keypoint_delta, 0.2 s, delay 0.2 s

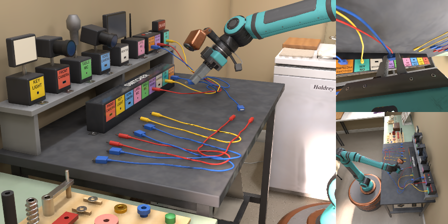R 95 380 1477, -67 72 -14, 20 -1 -98, 20. Camera 463, 0 32 95, 100 -1 0

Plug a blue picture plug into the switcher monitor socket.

R447503490516496566488497606
